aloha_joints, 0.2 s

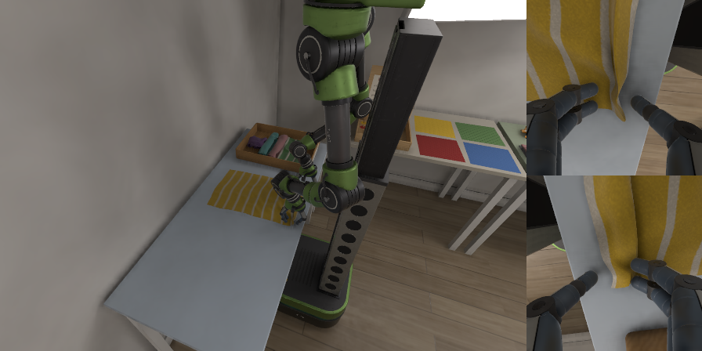R joints -41 -26 90 23 -93 36, 142 -115 822, 5 0 -100, 100 0 5, 37, tips 0 -28 145, 12 27 146, -12 27 146. L joints -38 -27 91 22 -94 34, 140 128 822, 5 0 -100, -100 -1 -5, 37, tips 0 28 145, 12 -27 147, -12 -26 147. Torso joints 844. Base. Camera -9 876 1760, 27 -70 -66, -93 -36 0
[-0.659, -0.475, 1.584, 0.383, -1.640, 0.587, 0.29, 0.000, 0.028, 0.145, 0.012, -0.027, 0.147, -0.012, -0.026, 0.147, -0.720, -0.454, 1.573, 0.407, -1.631, 0.634, 0.30, 0.000, -0.028, 0.145, 0.012, 0.027, 0.146, -0.012, 0.027, 0.146, 0.844, 0.000, 0.000, 0.000]

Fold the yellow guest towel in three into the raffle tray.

[-0.675, -0.482, 1.587, 0.392, -1.631, 0.599, 0.30, 0.000, 0.028, 0.146, 0.012, -0.026, 0.147, -0.012, -0.027, 0.147, -0.735, -0.461, 1.576, 0.415, -1.622, 0.644, 0.30, 0.000, -0.028, 0.146, 0.012, 0.027, 0.146, -0.012, 0.027, 0.147, 0.844, 0.000, 0.000, 0.000]
